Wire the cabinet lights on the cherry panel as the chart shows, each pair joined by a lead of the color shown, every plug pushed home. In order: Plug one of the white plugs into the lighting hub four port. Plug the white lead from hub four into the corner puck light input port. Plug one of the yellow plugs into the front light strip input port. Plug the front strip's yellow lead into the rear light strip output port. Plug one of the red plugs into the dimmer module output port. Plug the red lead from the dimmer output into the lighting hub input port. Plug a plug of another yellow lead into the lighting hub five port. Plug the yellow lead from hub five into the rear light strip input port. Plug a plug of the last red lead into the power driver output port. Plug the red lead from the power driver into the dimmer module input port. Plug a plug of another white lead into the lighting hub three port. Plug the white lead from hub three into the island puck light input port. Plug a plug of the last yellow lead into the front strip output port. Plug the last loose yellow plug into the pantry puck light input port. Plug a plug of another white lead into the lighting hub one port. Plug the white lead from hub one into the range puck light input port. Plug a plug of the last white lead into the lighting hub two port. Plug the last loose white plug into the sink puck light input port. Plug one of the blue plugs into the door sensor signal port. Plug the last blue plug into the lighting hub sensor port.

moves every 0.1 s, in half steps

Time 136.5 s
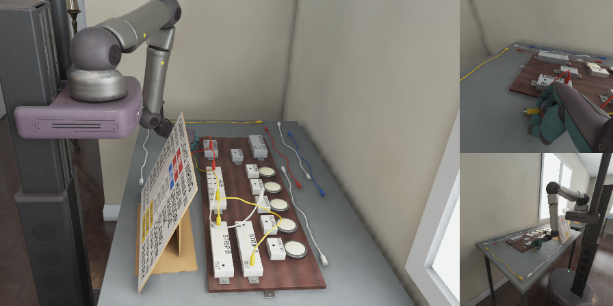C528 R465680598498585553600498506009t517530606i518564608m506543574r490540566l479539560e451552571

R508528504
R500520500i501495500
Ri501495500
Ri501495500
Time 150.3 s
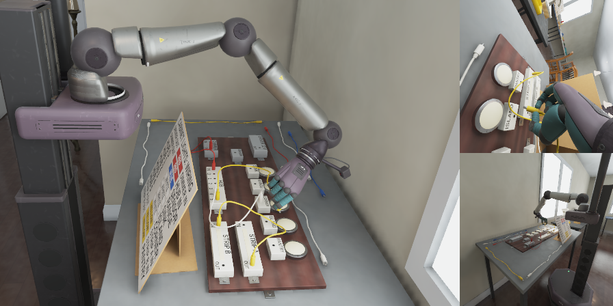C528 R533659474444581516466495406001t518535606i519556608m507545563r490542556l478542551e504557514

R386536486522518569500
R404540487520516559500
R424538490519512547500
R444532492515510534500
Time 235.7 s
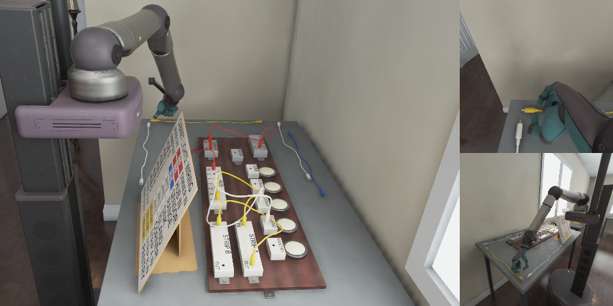C528 R427676659448585511519499598009t517530606i518564608m506543575r490540566l478539560e440562576

R485520522500456498500
R486522518498458498500
R486526514498464498500
R488528508500476500500
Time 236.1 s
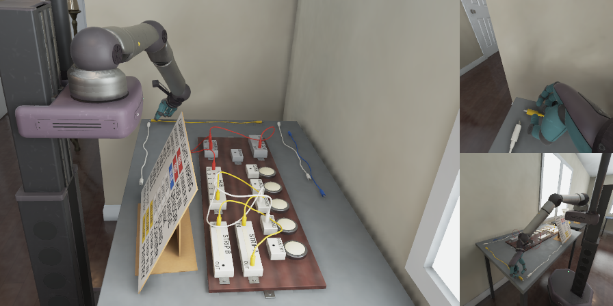C528 R425680662447585498495500600009t517530606i518564608m506543575r490540566l478539560e437574576

R492528502t500505500i500495500
R496524498
R500518498i500495500
R500510498500500500500t500502500i501495500
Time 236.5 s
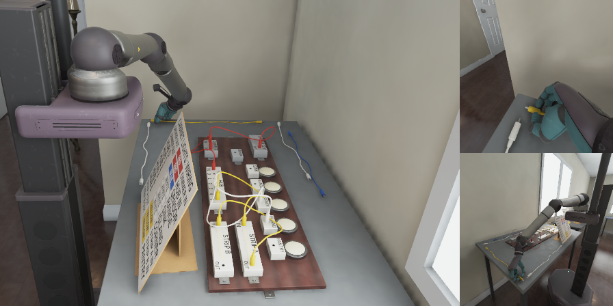C528 R424684662447585495490500599002t518534607i518560608m506543575r490540566l478539560e437582575

Ri501495500
Rt500498499i500499499
Rt500501498i500498498m500500498r500501498l501500498
Rt500504497i500496497m500500497r500500497
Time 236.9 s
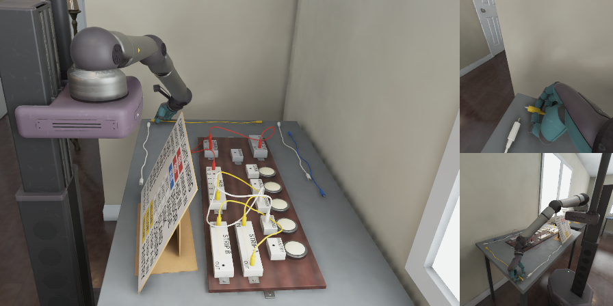C528 R424684663447585495490500599002t518533606i518557607m506543574r490540566l479539560e437584575

Rt500506498i501493497m500500497r500500497l501500497
R510492494t500506498m500500497r500500497
R528476493498500498500m500500497r500500497l500500497
R554456491496500496500m500500497r500500497
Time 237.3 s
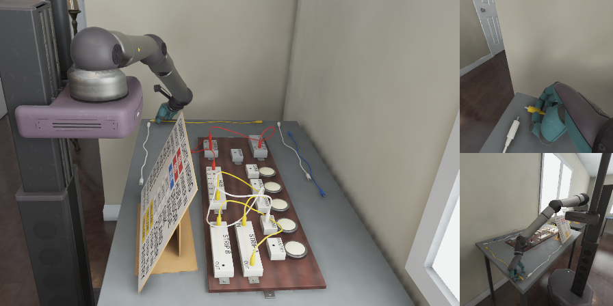C528 R425684662448585494490500599000t517535606i519556607m507544570r490540562l479540556e438582575

R578434490496500492500t501503499i501497499m500500497r500500497l500500498
R596422486492498488500t500502499m500500497r500500497l500501498
R608412483490498482500m500500497r500501498
R617408481487496476500t500503499i500496498m500501498
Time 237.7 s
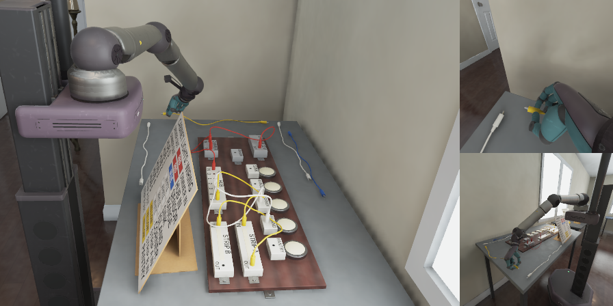C528 R440673661453588491490504599001t517534606i519556608m507544566r491540559l479540553e441572576

R617408479485494470500t500504498m500501498r499501499l500501499
R617410479485490466500i501495497m500501498r499501499l500501498
R617412477483488460500t501505498i501494497r500501498
R619416473483482454500t501506497
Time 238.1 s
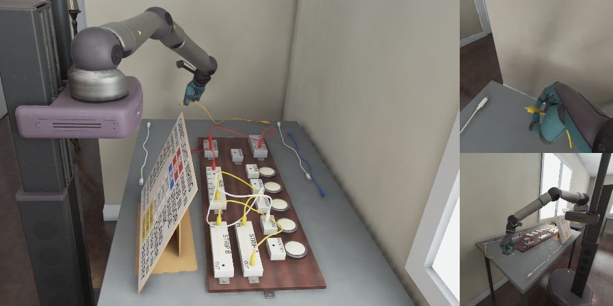C528 R460659657470594482487514598001t517535606i519556608m507545564r490541557l478541552e442561575

R619418471483478450500i501494497m500500499r500501499
R619424467485474448500t501507497i501493497e502468496
R619428465487470446500r499501499e504466494
R621434459491466444500e498464496
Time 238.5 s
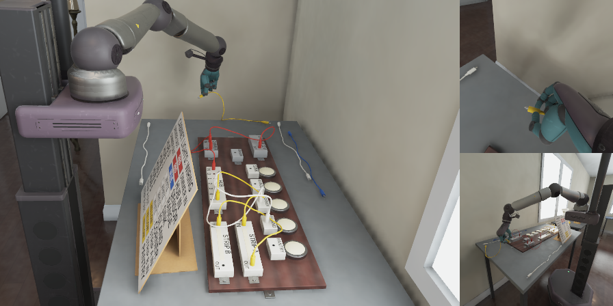C528 R481647652500596472480527594001t517535606i519556608m507545563r490542556l478542551e442555575

R623438457495464444500e494460494
R625446451501464448500e498454490
R627452449507464452500e510448484
R629458443513466456500t501506497
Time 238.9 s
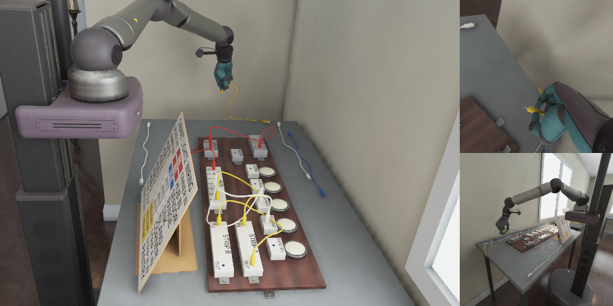C528 R502638645533591476471534589001t517535606i519556608m507545563r490543556l478542551e442547573

R632464439519466462500t501504499i501496498
R628468435523470469500t501503499i501497498m500500501r500500501
R626474431525472475500m500500502r500500502l501500501
R620478427525474479500t500504498
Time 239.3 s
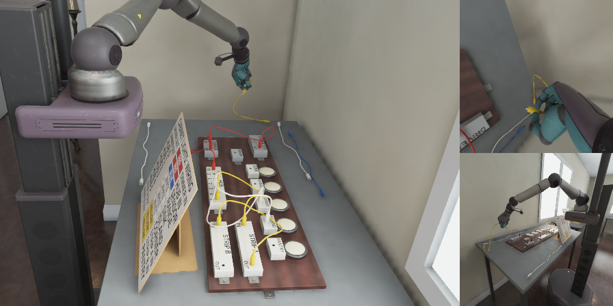C528 R524632637552585494461530587001t518534607i519556608m507545564r490542557l478542551e451537567

R614482423526476481500l500499502
R610484415528478485500
R606484407528480487500e623472395
R603486395530482489500i500496498m500499501e621482385
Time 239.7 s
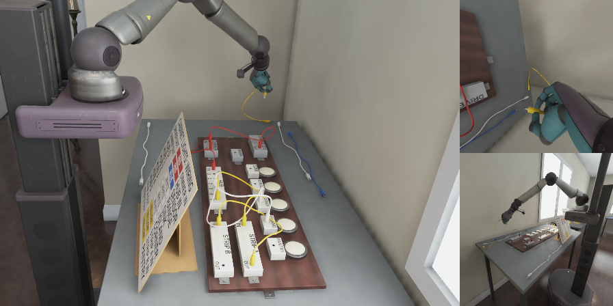C528 R543630624559580513453521586001t517534606i519556608m507545565r490542558l478541553e469530554

R595486384530482491500t501505498i500495498l501500499e611490381
R585488372528484495500m500500499r500500499l501501499e595494384
R573488364526486497500t501504498i501497498e581498388
R560490355522488499500m500501500e567498394
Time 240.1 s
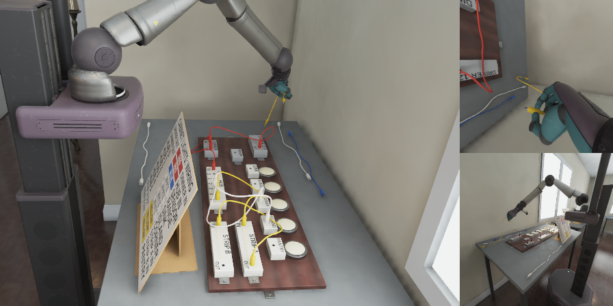C528 R558628606560574530446510583001t517534606i519556608m507544565r490542557l479541552e486528535

R546490351518490500500m500500501r500500501l500500501
R532490349514492502500
R522492346510494504500
R514492346506496506500i500496498
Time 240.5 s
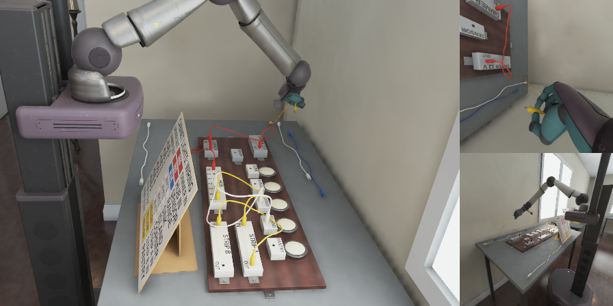C528 R565627582558571539442502581001t517534606i519556608m507544565r490542558l478541553e493526519

R508494344500498508500i500495498r500500499l501500499
R504496346496498508500t501505498m500500499
R498498346490500508500t501506497i501494497m500500498r500500498l500500498
R496498348486502506500t501507497i501493497
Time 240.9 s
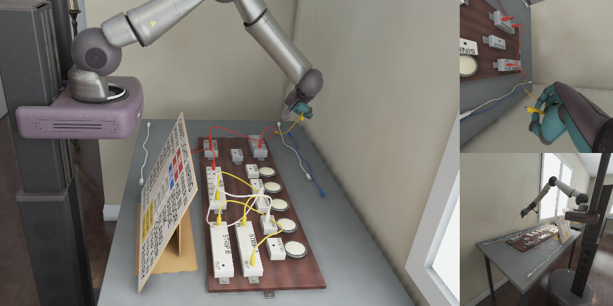C528 R566627557555574539441501581001t517534606i519556608m507544564r490542557l479541552e494523509

R494498348480504507500i501493496e497478456
R496498350476506507500i501494497m500501499r500501499
R496500350472508507500
R496502350468510505500i501493496
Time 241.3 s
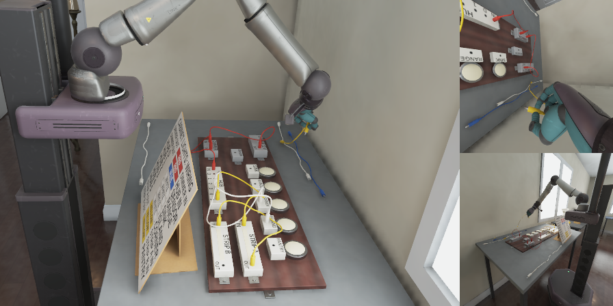C528 R565627532553580528443509582001t517534606i519556608m507545563r490543556l478541551e493520502

R498502352464510505500t501505497i501495497
R500504352460512505500t501505498i501496498
R502506352458514505500i501495498
R504506354456516505500t501506497i501494497
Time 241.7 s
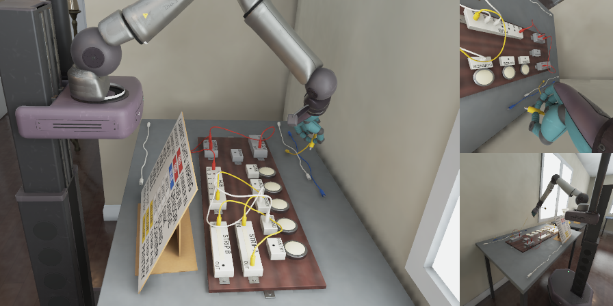C528 R565628508552585508448524582001t518534606i519556608m507545563r490543556l478541551e492518502

R506506354454518503500t501507497
R506506354454520503500i501493496
R508506356454520501500
R508508354454520501500e514524508
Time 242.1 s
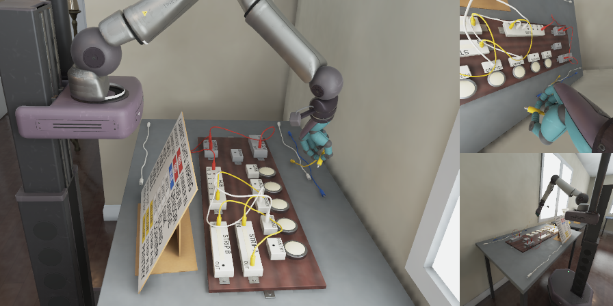C528 R566629483549585481455544578001t518534606i519556608m507545563r490543556l478541551e493519504

R510508354454520499500e518532506
R512508354456520497500e520536500
R510508354458518497500
R510508354460514495500
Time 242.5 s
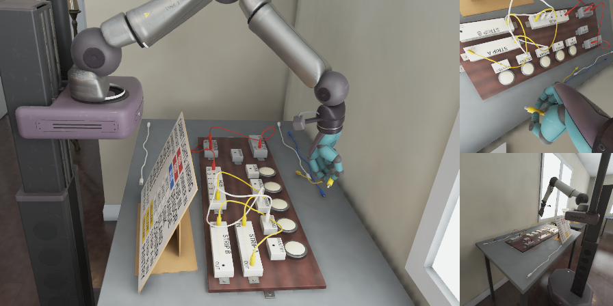C528 R568631459546577456464562569001t518534606i519556608m507545563r490543556l478541551e496524504

R510510352464512495500
R508510352466508493500
R504508350472504493500
R498508350476498491500e520532434
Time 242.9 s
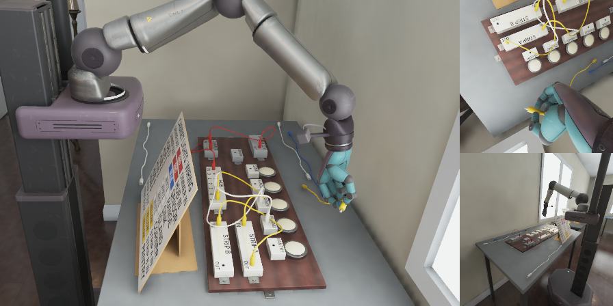C528 R570632434546565440469575558001t518534606i519556608m507545563r490543556l478541551e500532500

R490508348482492492500e512520414
R476506353492484492500
R457504363502472492500
R437500386516458494500t501505497i501495497
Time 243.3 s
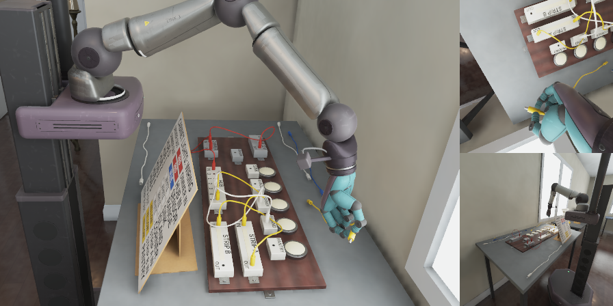C528 R568633410553560440468580551001t518534606i519556608m507545563r490543556l478541551e501533484

R418496416530446497500t501503498i501497498
R407492450542440499500m500499502r500499501l501500501
R404492480550436501500t501504498i501496498
R404494506556436503500t500505498
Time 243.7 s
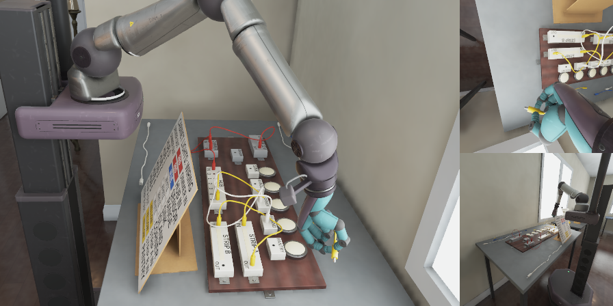C528 R555633401567568471453570554001t518534606i519556608m507545564r490542557l478541552e492527461

R405498524560438505500i501494497m500500499r500501500
R405502536564440510500t500506497r500501499l500500499
R403510546566444514500t501507497i501493496
R401522554568446518500
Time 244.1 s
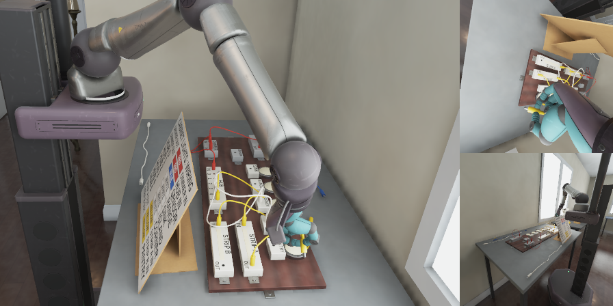C528 R540634407566573518432549554001t518534606i519556608m507545563r490543556l478541551e486531446

R400536562570450520500e488594428
R415536556560460519500
R443524539540476513500m500501499
hold
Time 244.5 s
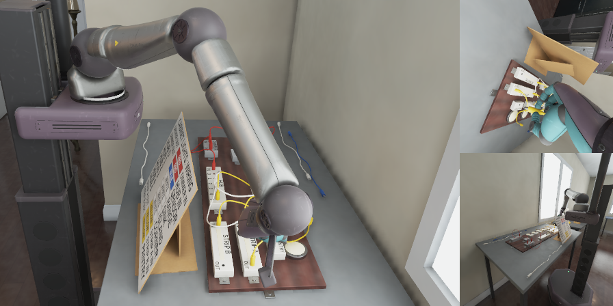C528 R526639416551566555416524549001t518535606i519556608m507545563r490543556l478541551e485543436

Rt501506497i501494497l500501500
Rt501504498i501496498
Rt501503499m500499501r500500501l501500501
R498500502500498500500m500499502r500499501
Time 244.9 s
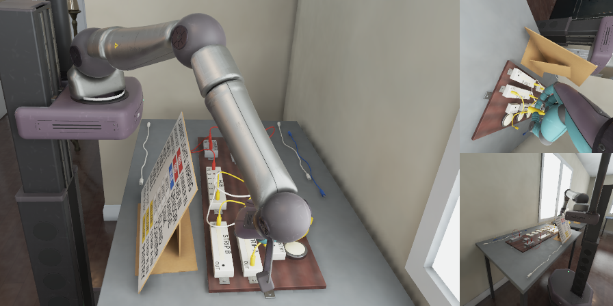C528 R524639417549565558415522548001t518534606i519556608m507545563r490543556l478542551e485545436

Ri500497498m500499503r500499502l501499502
R484514514508494504500
R455542535524486513500
R431572552536480519500
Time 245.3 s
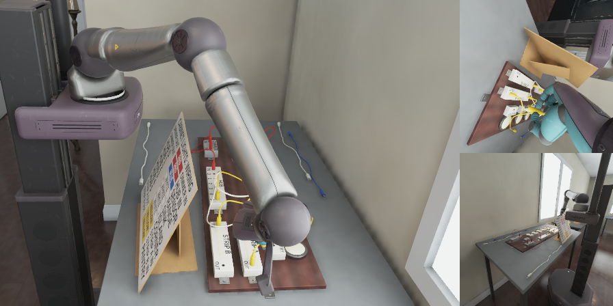C528 R522642419546564562413518546001t518534606i519556608m507544565r490542558l479541553e485548435

R418594562539480521500
R422598562534482519500
R431596556526488515500
R443582547518490510500
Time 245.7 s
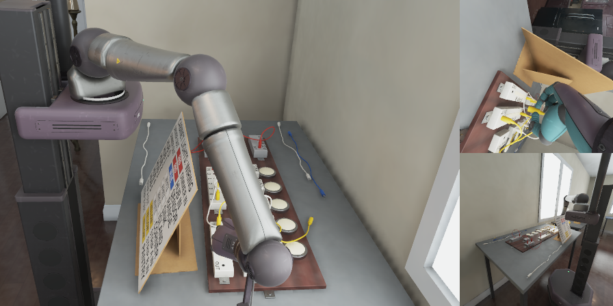C528 R509657429532554578408500539001t518534606i519556608m507544565r490542558l479541553e486564433

R455566537512494506500
R469546525508496504500
hold
hold
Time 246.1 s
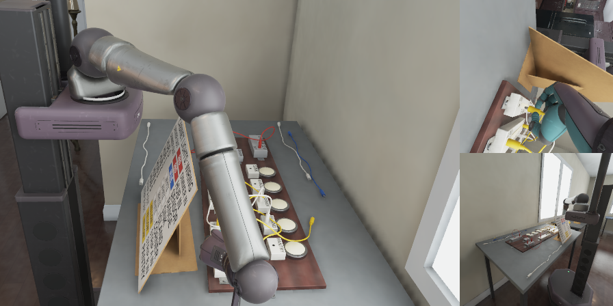C528 R503666434528551582407494536001t518534606i519556608m507544565r490542558l479541553e486572433

hold
R498500502
hold
hold
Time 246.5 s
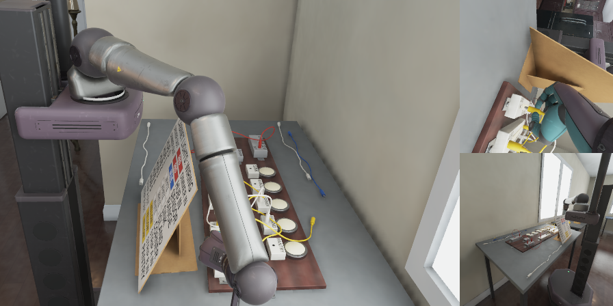C528 R503666434528550582407494536001t518534606i519556608m507544565r490542558l479541553e486573433

hold
R498502504498500496500
R496504506498500492500
R498508506498500492500
